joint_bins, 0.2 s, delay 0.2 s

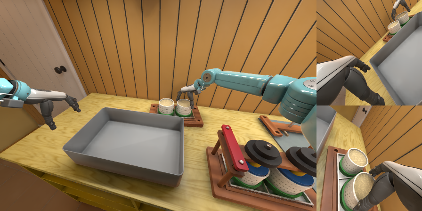R joints 111 38 -108 65 105 -44 -6, 692 -246 113, 1 0 -100, 87 49 1, 96, tips 15 -11 123, 22 104 125, 4 103 126. L joints 136 66 -114 109 92 -58 22, 540 297 203, 0 0 -100, -93 37 0, 86, tips 15 4 124, 21 -96 127, 5 -98 125. Torso joints 228. Base. Head -8 36. Camera 189 -12 477, 80 -11 -59, -14 -99 0

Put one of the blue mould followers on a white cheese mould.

147 143 128 158 120 117 147 223 128 133 129 128 122 129 128 120 128 128 128 128 128 128 128 128 230 128 128 128 128 128 128 128 128 128 128 128 128 128 128 128
